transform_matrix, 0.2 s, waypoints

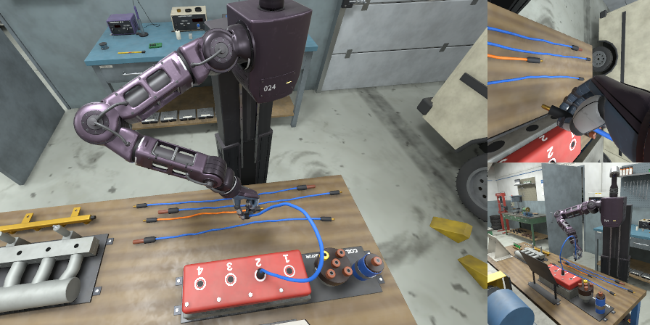R 327 -205 189, 51 -13 -85, -21 94 -27, 9, tips 12 27 104, 20 49 105, 5 50 104, -9 36 47, -18 35 43. Base. Camera 597 -339 803, -57 27 -77, 43 90 -1
matrix: -0.836 -0.210 0.507 0.327 -0.315 0.940 -0.130 -0.205 -0.450 -0.268 -0.852 0.189; gripper: 0.009; thumb: 0.012 0.027 0.104; index: 0.020 0.049 0.105; middle: 0.005 0.050 0.104; ring: -0.009 0.036 0.047; little: -0.018 0.035 0.043
base: 0.000 0.000 0.000

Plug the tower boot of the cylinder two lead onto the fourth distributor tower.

matrix: -0.836 -0.211 0.506 0.325 -0.315 0.940 -0.129 -0.205 -0.449 -0.267 -0.853 0.189; gripper: 0.000; thumb: 0.013 0.039 0.101; index: 0.019 0.043 0.103; middle: 0.005 0.044 0.102
base: -0.035 0.107 -0.012
